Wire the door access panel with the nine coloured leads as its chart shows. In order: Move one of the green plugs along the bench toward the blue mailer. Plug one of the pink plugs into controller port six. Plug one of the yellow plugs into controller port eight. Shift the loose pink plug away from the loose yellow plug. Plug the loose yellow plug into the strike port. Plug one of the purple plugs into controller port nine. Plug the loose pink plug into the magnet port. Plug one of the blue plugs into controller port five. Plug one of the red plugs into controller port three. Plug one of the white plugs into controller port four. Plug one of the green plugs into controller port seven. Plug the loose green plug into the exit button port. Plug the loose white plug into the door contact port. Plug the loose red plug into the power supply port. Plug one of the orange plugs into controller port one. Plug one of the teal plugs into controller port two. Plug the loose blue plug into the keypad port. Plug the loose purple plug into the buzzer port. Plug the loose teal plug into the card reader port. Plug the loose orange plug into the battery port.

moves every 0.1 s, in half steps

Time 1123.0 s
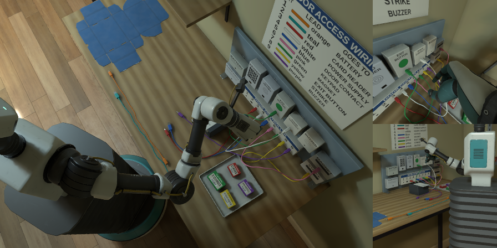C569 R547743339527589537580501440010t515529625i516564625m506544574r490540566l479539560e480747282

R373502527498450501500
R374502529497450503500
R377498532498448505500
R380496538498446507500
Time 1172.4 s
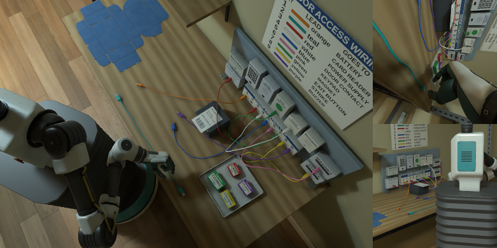C569 R469786300538565434587500550013t515527624i515566625m506543575r490540566l479539560e416740244

B470471524
B471472523
B472474522
B475477520
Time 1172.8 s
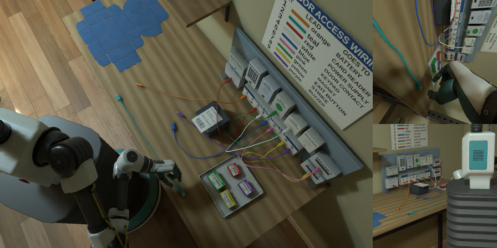C569 R476786292542565437583500555013t515527624i515566625m506543575r490540566l479539560e426740233

B479481517
B484485512
B490490508
hold
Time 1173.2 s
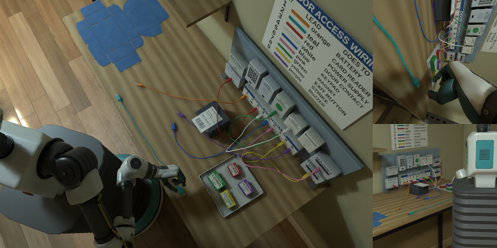C569 R480785288544565438581500558013t515527624i515566625m506543575r490540566l479539560e433741227

hold
hold
hold
hold
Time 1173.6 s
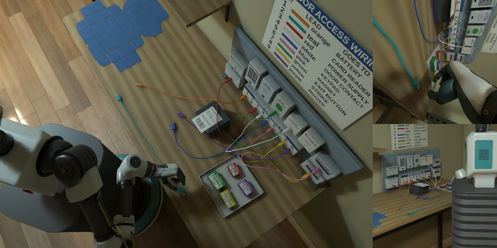C569 R479785289544565438582500558013t515527624i515566625m506543575r490540566l479539560e433741227

hold
hold
hold
hold
